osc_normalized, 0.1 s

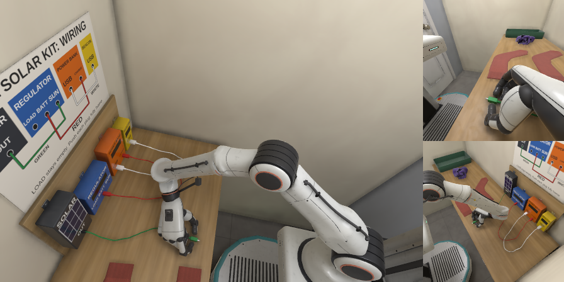R 494 -30 0, -56 5 -83, 5 100 2, 12, tips 24 43 154, 25 91 157, 9 62 105, -14 57 94, -30 56 85. Camera 530 238 892, -2 -66 -75, -97 -15 16

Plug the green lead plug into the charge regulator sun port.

[0.000, 0.000, 0.000, 0.000, 0.000, 0.000, 0.90, 0.000, 0.029, -0.001, 0.001, -0.031, 0.000, 0.000, 0.000, 0.000, 0.000, 0.000, 0.000, 0.000, 0.000, 0.000]
